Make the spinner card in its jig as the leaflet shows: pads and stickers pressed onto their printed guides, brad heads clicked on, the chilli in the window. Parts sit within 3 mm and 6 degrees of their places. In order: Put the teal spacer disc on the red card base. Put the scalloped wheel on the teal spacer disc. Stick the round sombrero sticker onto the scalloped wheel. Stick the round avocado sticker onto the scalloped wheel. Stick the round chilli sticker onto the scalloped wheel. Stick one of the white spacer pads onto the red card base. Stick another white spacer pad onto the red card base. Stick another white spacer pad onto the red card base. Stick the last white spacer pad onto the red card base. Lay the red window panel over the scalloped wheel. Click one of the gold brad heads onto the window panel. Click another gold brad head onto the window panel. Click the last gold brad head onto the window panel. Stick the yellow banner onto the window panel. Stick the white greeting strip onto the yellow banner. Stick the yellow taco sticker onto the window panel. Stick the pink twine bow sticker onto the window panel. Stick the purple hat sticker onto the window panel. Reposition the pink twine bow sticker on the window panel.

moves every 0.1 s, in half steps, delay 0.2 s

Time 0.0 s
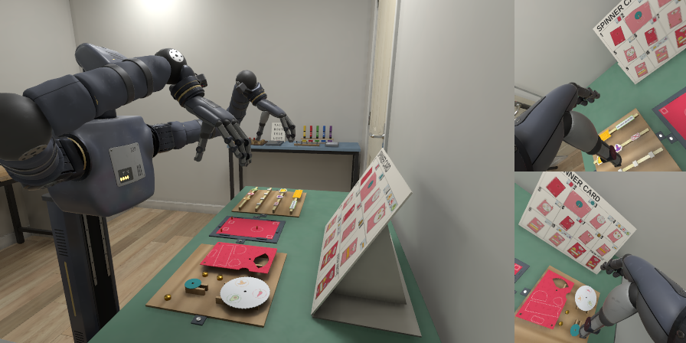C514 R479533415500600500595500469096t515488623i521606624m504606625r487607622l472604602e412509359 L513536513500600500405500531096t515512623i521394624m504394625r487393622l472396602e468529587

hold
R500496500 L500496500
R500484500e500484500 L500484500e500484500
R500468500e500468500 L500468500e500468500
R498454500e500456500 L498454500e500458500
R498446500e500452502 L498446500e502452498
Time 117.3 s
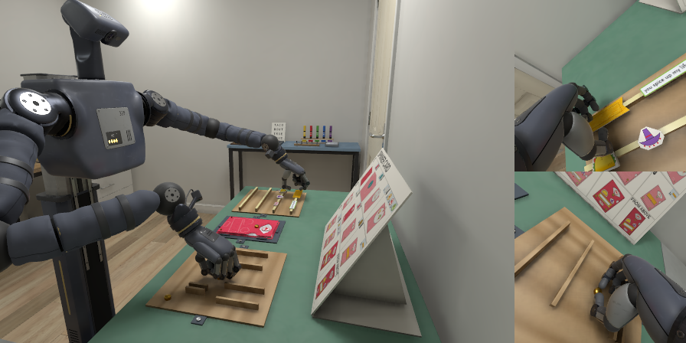C514 R476602405500600500597500476002t518534606i518557608m507543568r490541561l478540555e386559364 L536595547502600499403502525019t517476606i517429607m506457574r490459566l478461560e446535598

R496450545
R491464577e543512526
R489482603e554526545
R489494618e560534563
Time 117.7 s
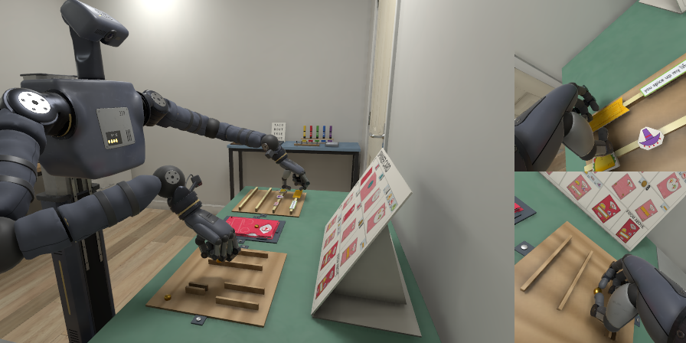C514 R475593411500600500597500476002t518534606i518557608m507543568r490541560l478540554e389558364 L536595547502600499403502525019t517476606i517429607m506457574r490459566l478461560e446535598

R487500626e561538575
R487500626e560534585
R487502622e556530587
R488506616e548526588
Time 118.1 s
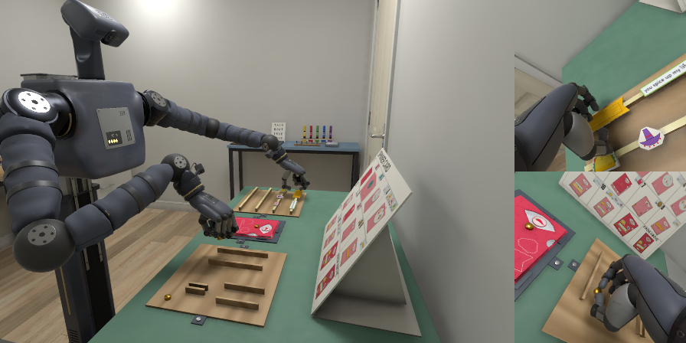C514 R472591437500600500597500476002t518534606i518557608m507543568r490541560l478540554e401564377 L536595547502600499403502524019t517476606i517429607m506457574r490459566l478461560e446535598

R489512601e535522579
R491520579e522518564
R493522555e510514543
R495520535e503510528
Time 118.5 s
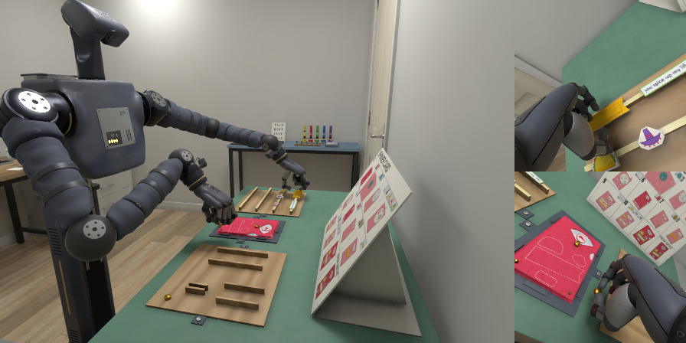C514 R470593460500600500597500476002t518534606i518557608m507543568r490541560l478540554e411570395 L536595547502600499403502525019t517476606i517429607m506457574r490459566l478461560e446535598

R498514518e499504514
hold
hold
hold
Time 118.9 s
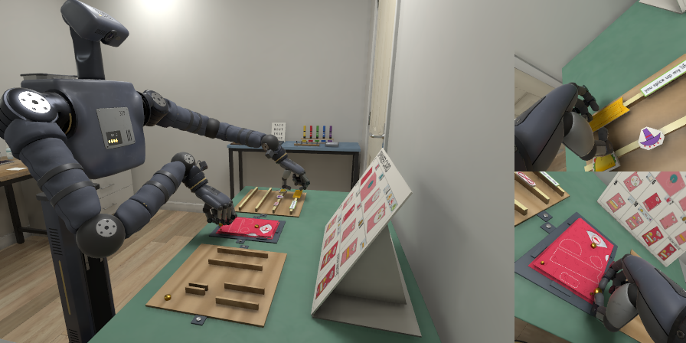C514 R469597467500600500597500476002t518534606i518557608m507543568r490541560l478540554e413572402 L536595547502600499403502524019t517476606i517429607m506457574r490459566l478461560e446535598

hold
R498504502
R498510504
R498512504
R498510502
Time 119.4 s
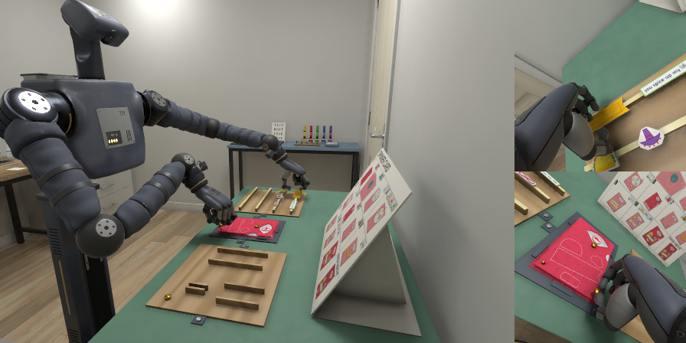C514 R469598467500600500597500476002t518534606i518557608m507543568r490541560l478540554e413572402 L536595547502600499403502525019t517476606i517429607m506457574r490459566l478461560e446535598

R498508500
R500508500
R500508500
R500508500
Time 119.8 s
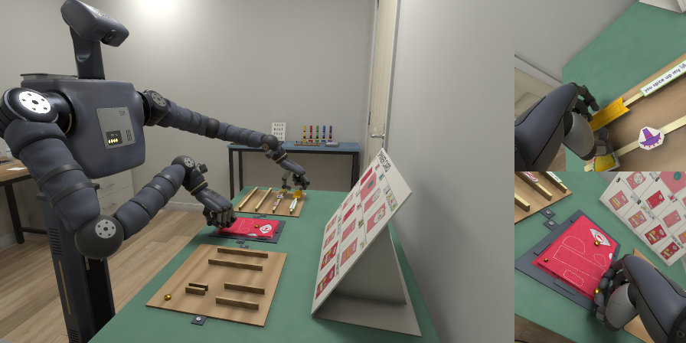C514 R469600467500600500597500476002t518534606i518557608m507543568r490541560l478540554e412573402 L536595547502600499403502525019t517476606i517429607m506457574r490459566l478461560e446535598

R500506500
Rt500506498i501495498m500501498r500501498l501500499
hold
Rt500507497i501494497m500500497r500501498l500501498
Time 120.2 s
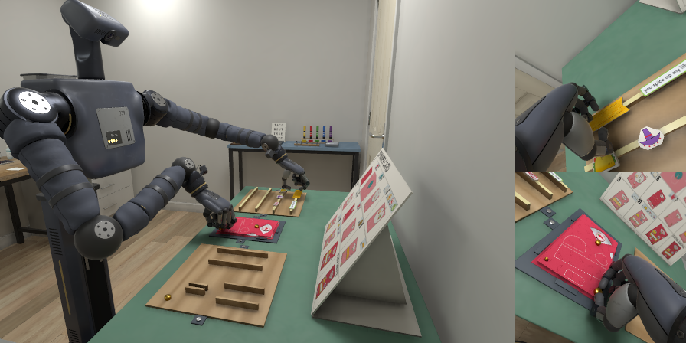C514 R469601467500600500597500476002t518534606i518557608m507543568r490541560l478540554e411573403 L536595547502600499403502525019t517476606i517429607m506457574r490459566l478461560e446535598

Rt501505498i501495498m500500498
R498502498t500502499i500498499m500500501l500500501
R498500498t500499500i500501500r500500501
R500496500t500497500i500502500
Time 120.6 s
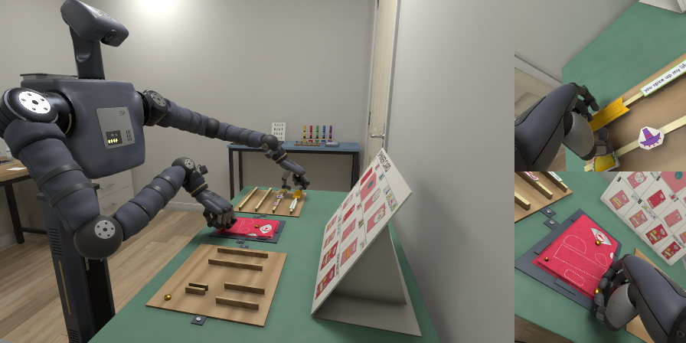C514 R469601467500600500597500476002t518534606i518557608m507544565r490542558l478541552e411573403 L536595547502600499403502525019t517476606i517429607m506457574r490459566l478461560e446535598

R500490500i500503500
R500490500t500499500i499504500m500500502r500499501l500499501
Rm500499504r500498503l500498503
Rm500500505r500498504
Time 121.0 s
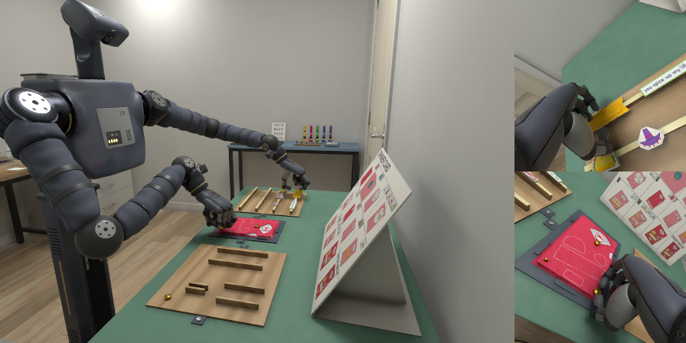C514 R469600467500600500597500476005t518531606i518559608m507544566r490542559l479541554e412573403 L536595547502600499403502525019t517476606i517429607m506457574r490459566l478461560e446535598

Rt500504500i501496500m500500506r500499506l500499505
Rt500505500
R500498500i501495500
Ri500495500
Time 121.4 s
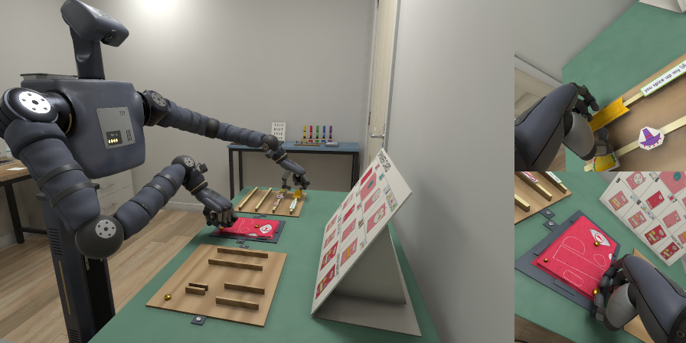C514 R469599467500600500597500476003t518533606i518560608m507544573r490540564l478538558e412573403 L536595547502600499403502525019t517476606i517429607m506457574r490459566l478461560e446535598

Rt500501500i500495500
Rt500501500i500495500
Rt500502500i501496500
Rt500503500
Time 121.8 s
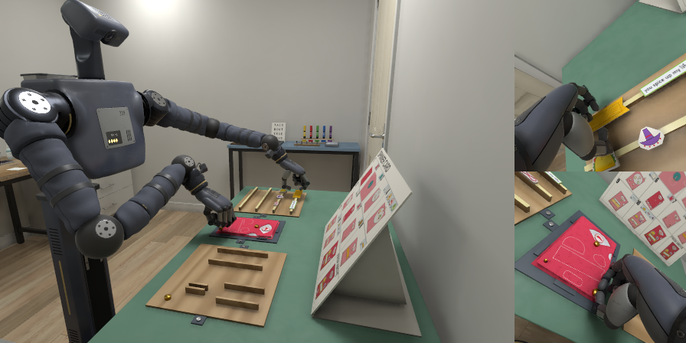C514 R469599467500600500597500476000t518537606i519554608m507544574r490540566l478539560e412573403 L536595547502600499403502525019t517476606i517429607m506457574r490459566l478461560e446535598

Rt500504500
Rt500505500
R500502500t500501499i500498499
R500506500t500502498i500497498m500500498r500500498l501501498
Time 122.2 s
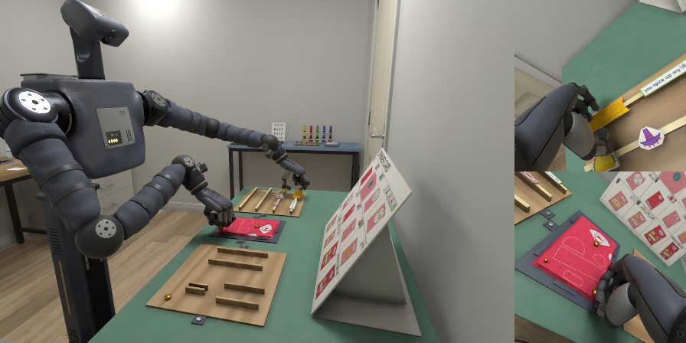C514 R469599467500600500597500476000t517540607i520552608m507544574r490540566l478539560e412573403 L536595547502600499403502525019t517476606i517429607m506457574r490459566l478461560e446535598

R498508500m500500497r500500497
R498506500m500500497l501500497
Rm500500497r500500497l500500497
Rt501507496i501493496m500500497
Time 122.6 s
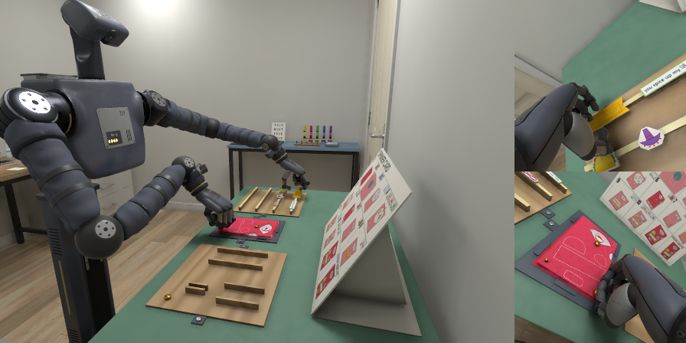C514 R469600468500600500597500476000t517540606i519551607m507544572r490540564l479539558e412573403 L536595547502600499403502525019t517476606i517429607m506457574r490459566l478461560e446535598

Rt502513492i503488492m500500497r500501498l500501498
R498506498t502515491i503486491m500500497r500500497l500501498
R498512498m500500497l501501498
R498522498m500500497r499500497l500501498
R498534498m500500497l500501498
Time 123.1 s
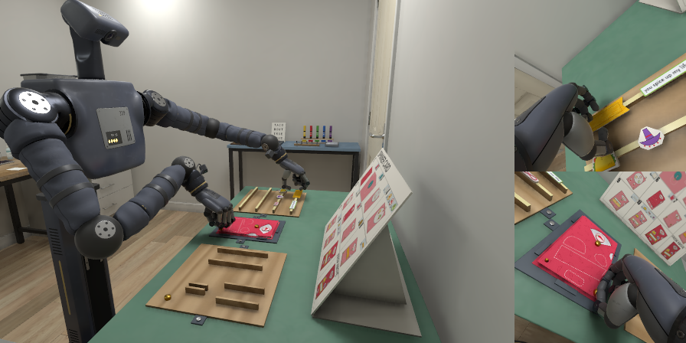C514 R469600468500600500597500476000t517540606i519550607m507544568r491541561l479540555e411573403 L536595547502600499403502525019t517476606i517429607m506457574r490459566l478461560e446535598

R498542498m500500497r500501498
R498548496m500501498l500501498
R498550496r500501499
Rr500501499
